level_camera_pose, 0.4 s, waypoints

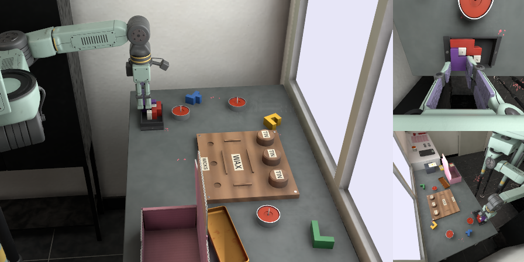R -167 862 1274, 0 100 0, 9 0 -100, 31. Base. Camera 1672, 0 61 79, 100 0 0
R458715569500600500509500400031 B500500500

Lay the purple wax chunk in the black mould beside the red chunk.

R458717569500600500509500400023
